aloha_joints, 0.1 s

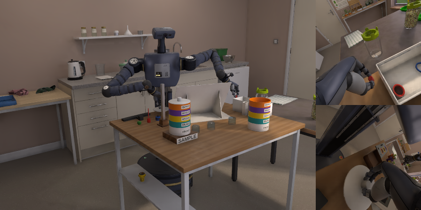R joints 48 40 -77 136 79 -66 -62, 241 -17 65, 19 25 -95, -79 61 0, 18, tips 15 28 124, 24 60 125, 6 61 125, -10 43 56, -22 42 51. L joints 76 141 -109 138 34 -75 142, 116 603 107, 26 16 -95, 53 -85 0, 3, tips 15 -33 124, 16 -59 125, 7 -45 63, -10 -42 56, -22 -42 51. Torso joints 678. Base. Camera 2340 29 654, -96 -3 -26, -2 100 -4
[1.330, 2.455, -1.901, 2.404, 0.599, -1.310, 2.475, 0.03, 0.015, -0.033, 0.124, 0.016, -0.059, 0.125, 0.007, -0.045, 0.063, -0.010, -0.042, 0.056, -0.022, -0.042, 0.051, 0.846, 0.704, -1.340, 2.370, 1.383, -1.155, -1.089, 0.19, 0.015, 0.028, 0.124, 0.024, 0.060, 0.125, 0.006, 0.061, 0.125, -0.010, 0.043, 0.056, -0.022, 0.042, 0.051, 0.678, 0.000, 0.000, 0.000]

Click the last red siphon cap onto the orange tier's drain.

[1.328, 2.404, -1.715, 2.377, 0.758, -1.395, 2.391, 0.00, 0.016, -0.044, 0.121, 0.018, -0.048, 0.121, 0.007, -0.045, 0.063, -0.011, -0.042, 0.056, -0.021, -0.041, 0.052, 0.883, 0.793, -1.254, 2.407, 1.435, -1.140, -1.000, 0.04, 0.017, 0.043, 0.119, 0.023, 0.052, 0.123, 0.006, 0.054, 0.122, -0.010, 0.044, 0.055, -0.021, 0.041, 0.052, 0.678, 0.000, 0.000, 0.000]
